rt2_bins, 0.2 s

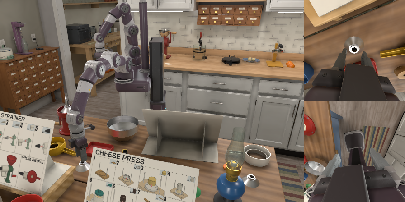R 284 -37 1107, 0 0 -100, 0 -100 0, 94. L 209 694 848, 0 -1 -100, 72 -70 0, 47. Base. Camera -248 1644 1588, 9 -91 -40, -100 -9 -1

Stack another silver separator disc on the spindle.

0 128 128 128 128 128 128 0 128 128 115 128 128 127 128 128 128 128
